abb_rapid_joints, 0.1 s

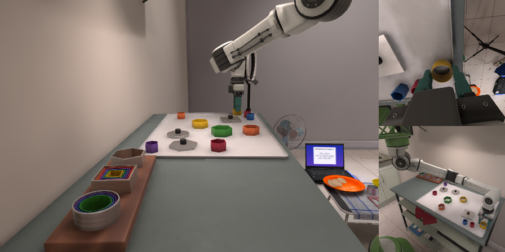R joints 30 66 76 57 -63 -88 -100, 611 -532 39, 0 0 -100, 27 -96 0, 46. Torso joints 434. Base. Camera 446 818 289, 29 -92 -25, -96 -29 -3
MoveAbsJ [29.8,66.1,76.2,56.9,-62.6,-87.7,-100.2], vmax, fine, tool0;
g_MoveTo 46.3;
Set_torso [434.4];
Set_base [0.0,0.0,0.0];

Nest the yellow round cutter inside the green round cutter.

MoveAbsJ [29.7,66.2,76.1,57.0,-62.7,-87.9,-100.2], vmax, fine, tool0;
g_MoveTo 41.9;
Set_base [0.0,-0.2,0.0];
